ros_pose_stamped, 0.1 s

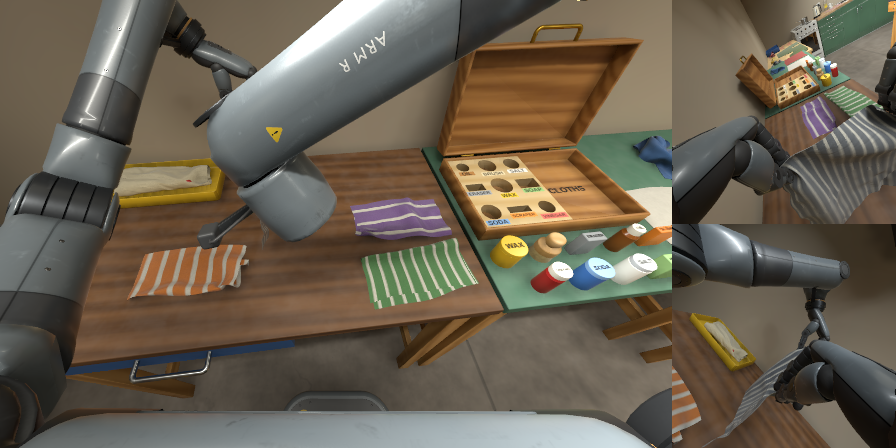R 450 138 1101, 37 18 -91, 81 42 41, 0, tips 16 45 124, 24 56 126, 6 48 125, -13 47 121. L 644 190 1129, -14 -5 -99, -32 95 0, 0, tips 14 -39 124, 24 -50 125, 6 -49 125, -13 -47 121. Base. Head 0 52. Camera 125 0 1416, 62 0 -79, 0 -100 0
right_pose: {position: {x: 0.4496, y: 0.1385, z: 1.1014}, orientation: {x: 0.507, y: 0.835, z: 0.179, w: 0.113}}
right_gripper: {position: 0.0000}
right_thumb: {thumb_x: 0.0158, thumb_y: 0.0450, thumb_z: 0.1241}
right_index: {index_x: 0.0242, index_y: 0.0559, index_z: 0.1263}
right_middle: {middle_x: 0.0056, middle_y: 0.0483, middle_z: 0.1254}
right_ring: {ring_x: -0.0126, ring_y: 0.0472, ring_z: 0.1212}
left_pose: {position: {x: 0.6444, y: 0.1900, z: 1.1287}, orientation: {x: 0.159, y: -0.984, z: 0.014, w: 0.073}}
left_gripper: {position: 0.0000}
left_thumb: {thumb_x: 0.0145, thumb_y: -0.0386, thumb_z: 0.1238}
left_index: {index_x: 0.0237, index_y: -0.0501, index_z: 0.1248}
left_middle: {middle_x: 0.0056, middle_y: -0.0494, middle_z: 0.1254}
left_ring: {ring_x: -0.0126, ring_y: -0.0473, ring_z: 0.1212}
base: {forward: 0.0000, left: 0.0000, turn_left: 0.000}
head: {pan: 0.002, tilt: 0.907}

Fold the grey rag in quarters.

right_pose: {position: {x: 0.4496, y: 0.1386, z: 1.1014}, orientation: {x: 0.507, y: 0.835, z: 0.179, w: 0.113}}
right_thumb: {thumb_x: 0.0214, thumb_y: 0.0761, thumb_z: 0.1101}
right_index: {index_x: 0.0221, index_y: 0.0348, index_z: 0.1171}
right_middle: {middle_x: 0.0056, middle_y: 0.0393, middle_z: 0.1203}
right_ring: {ring_x: -0.0130, ring_y: 0.0471, ring_z: 0.1212}
left_thumb: {thumb_x: 0.0205, thumb_y: -0.0687, thumb_z: 0.1103}
left_index: {index_x: 0.0219, index_y: -0.0316, index_z: 0.1162}
left_middle: {middle_x: 0.0056, middle_y: -0.0386, middle_z: 0.1195}
left_ring: {ring_x: -0.0131, ring_y: -0.0480, ring_z: 0.1212}
base: {forward: 0.0001, left: 0.0000, turn_left: 0.000}
head: {pan: 0.004, tilt: 0.906}
